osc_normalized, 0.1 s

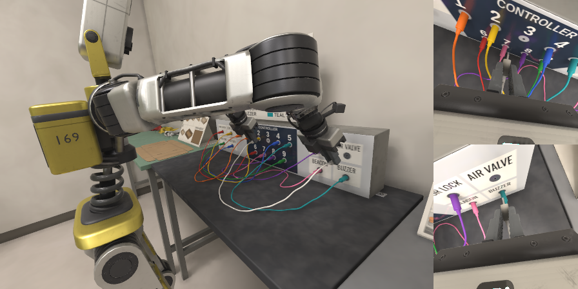R 570 -343 134, 57 -8 -82, -14 -99 0, 13. L 568 9 144, 56 9 -82, 15 -99 -1, 12. Base. Camera -5 -661 371, 48 84 -26, 85 -52 -12

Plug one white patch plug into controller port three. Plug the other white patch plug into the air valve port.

[0.041, 0.004, -0.001, 0.000, 0.001, 0.067, 1.00, 0.042, -0.031, -0.028, 0.000, -0.001, -0.065, 1.00, 0.000, 0.000, 0.000]
